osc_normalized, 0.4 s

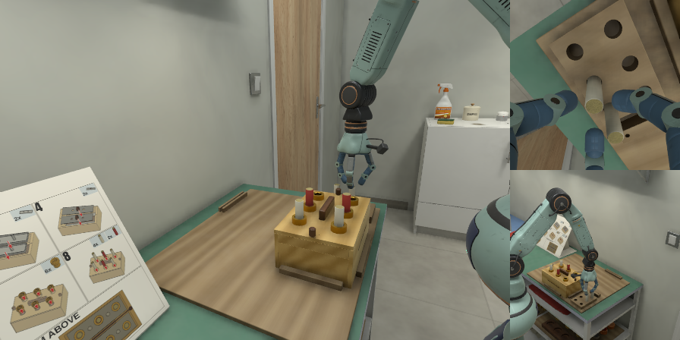R 402 -52 102, 0 0 -100, 69 73 0, 35, tips 0 -25 146, 22 13 146, -22 12 146. Base. Camera 42 701 399, 68 -66 -30, -71 -71 -5

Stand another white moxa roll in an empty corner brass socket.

[-0.001, -0.001, -0.129, 0.000, 0.000, 0.000, 0.86, 0.000, 0.077, 0.000, -0.073, -0.040, -0.004, 0.063, -0.031, 0.000, 0.000, 0.000, 0.000]
